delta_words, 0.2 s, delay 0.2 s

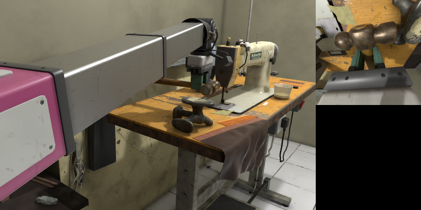R 145 217 949, 0 100 1, -54 1 -84, 25. Camera 319, 1 29 96, 100 -2 0

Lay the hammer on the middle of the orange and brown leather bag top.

R right 38 up 28 near 37 ccw 18 close 25
